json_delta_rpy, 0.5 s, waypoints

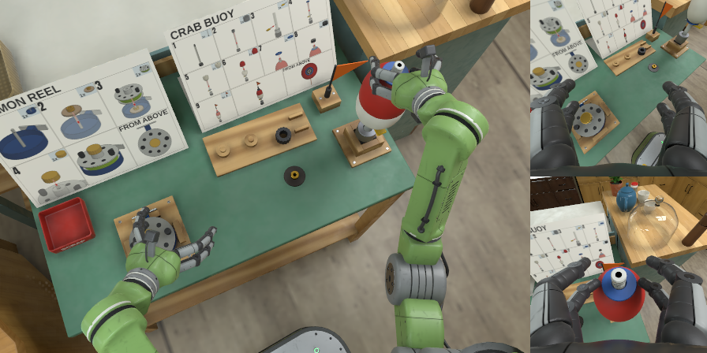R 592 -471 367, 77 -28 -56, -34 -94 0, 78, tips 18 -47 147, 18 47 146, -18 38 147, -18 -37 147. L 537 59 261, 54 -55 -64, -71 -70 0, 124, tips 19 70 147, 18 -70 146, -18 -70 147, -18 70 147. Camera 281 -1 1157, 28 -16 -95, -48 -87 0

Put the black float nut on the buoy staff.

{"right": {"position": {"x": -20.4, "y": 8.3, "z": 2.3}, "grip": 0.60, "thumb": {"thumb_x": 0.0, "thumb_y": 1.7, "thumb_z": 0.0}, "index": {"index_x": 0.0, "index_y": -1.5, "index_z": 0.0}, "middle": {"middle_x": 0.0, "middle_y": 7.4, "middle_z": -0.1}, "ring": {"ring_x": 0.0, "ring_y": -7.4, "ring_z": -0.1}}, "left": {"position": {"x": 0.1, "y": 0.0, "z": 0.0}, "grip": 0.99, "index": {"index_x": 0.0, "index_y": -0.1, "index_z": -0.1}, "middle": {"middle_x": 0.0, "middle_y": 0.2, "middle_z": 0.0}}}
